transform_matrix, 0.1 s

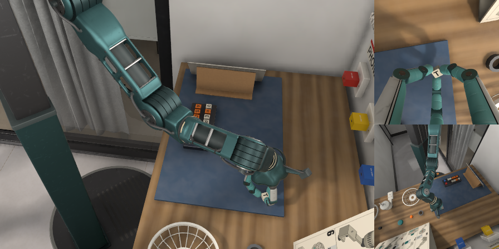R 329 -505 50, 5 -10 -99, -98 -18 -3, 18, tips 0 -17 152, 14 8 152, -16 9 152. Base. Camera -122 -846 932, 34 57 -75, 85 -53 -1
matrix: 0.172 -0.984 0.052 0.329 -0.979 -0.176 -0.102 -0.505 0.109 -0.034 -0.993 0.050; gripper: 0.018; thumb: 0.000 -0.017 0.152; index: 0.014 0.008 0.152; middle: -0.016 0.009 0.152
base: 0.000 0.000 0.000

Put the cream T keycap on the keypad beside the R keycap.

matrix: 0.128 -0.982 0.139 0.328 -0.952 -0.161 -0.261 -0.490 0.278 -0.099 -0.955 0.061; gripper: 0.002; thumb: 0.000 -0.011 0.150; index: 0.007 0.004 0.149; middle: -0.008 0.004 0.148
